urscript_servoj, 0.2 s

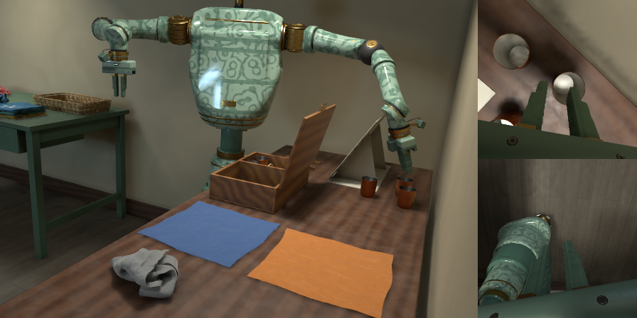R joints 70 84 -74 125 119 -105 76, 328 -381 300, -1 1 -100, -4 -100 -1, 16. L joints 84 69 -125 65 -114 63 91, 371 661 134, -7 34 -94, 98 20 0, 25. Torso joints 481. Base. Camera 1782 240 516, -95 -11 -28, -13 99 7
servoj([1.2279, 1.4651, -1.2884, 2.1826, 2.0727, -1.8356, 1.3323]) # right
rq_move(218) # right
servoj([1.4623, 1.1990, -2.1857, 1.1297, -1.9949, 1.0967, 1.5825]) # left
rq_move(197) # left
set_torso([0.481])
set_base([0.000, 0.000, 0.0000])

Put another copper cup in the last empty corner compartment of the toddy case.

servoj([1.4402, 1.1881, -2.1791, 1.1121, -1.9813, 1.0761, 1.5858]) # left
set_base([0.000, 0.000, -0.0003])
